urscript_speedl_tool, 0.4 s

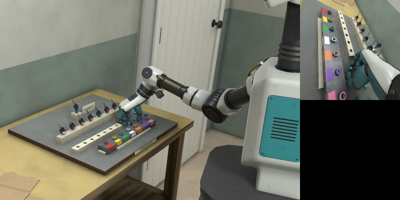R -20 756 1568, 0 100 0, -94 0 -34, 11, tips 17 29 106, 18 66 107, 6 43 74, -10 40 66, -21 39 60. Base. Camera 773, 3 38 93, 100 -9 0

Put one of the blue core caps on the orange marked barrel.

speedl(in_tool([0.000, 0.000, 0.000, 0.00, 0.00, 0.00]), a=5)
rq_move(249)
set_thumb([0.000, 0.006, 0.000])
set_index([0.003, -0.016, 0.000])
set_middle([0.000, 0.000, 0.000])
set_ring([0.000, 0.000, 0.000])
set_little([0.000, 0.000, 0.000])
set_base([0.000, 0.000, 0.000])
